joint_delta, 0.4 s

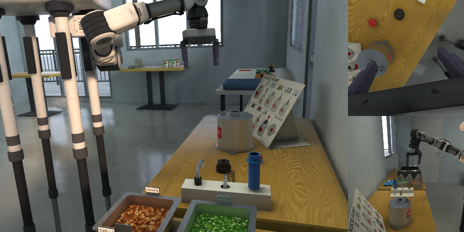R joints 88 106 -70 112 -74 102 96, 619 -223 379, 5 -11 -99, -93 -37 0, 110. Torso joints 672. Base. Camera 519 -1324 467, -1 97 -25, 100 0 -5

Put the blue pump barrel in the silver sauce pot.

R547471409524280404400460 B500500500
